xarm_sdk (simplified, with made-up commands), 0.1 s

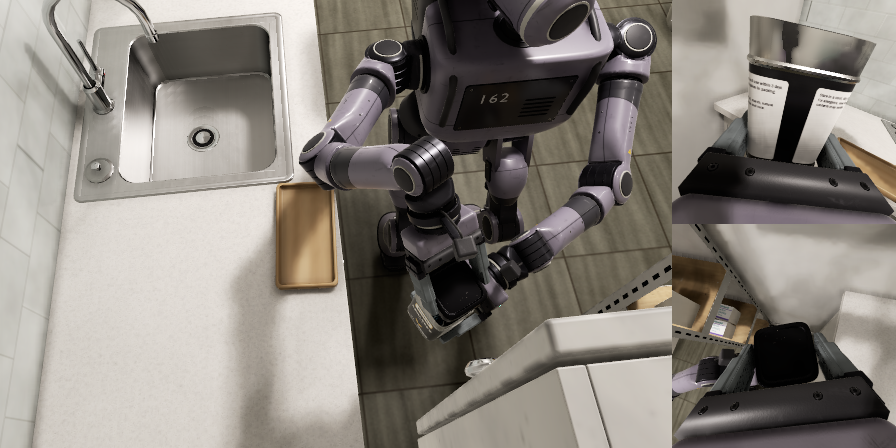R 572 -233 320, 53 24 -81, 42 -91 0, 81. L 566 -243 165, 42 -90 -12, -90 -43 6, 78. Camera 800 -415 1063, -43 2 -90, 10 99 -2
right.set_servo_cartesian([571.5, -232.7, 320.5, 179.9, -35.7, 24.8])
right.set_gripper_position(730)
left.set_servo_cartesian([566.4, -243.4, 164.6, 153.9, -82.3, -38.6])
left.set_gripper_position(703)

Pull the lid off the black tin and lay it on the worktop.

right.set_servo_cartesian([570.9, -232.9, 320.0, 179.9, -35.7, 24.7])
right.set_gripper_position(639)
left.set_servo_cartesian([566.1, -243.4, 165.4, 153.6, -82.4, -38.2])
left.set_gripper_position(610)
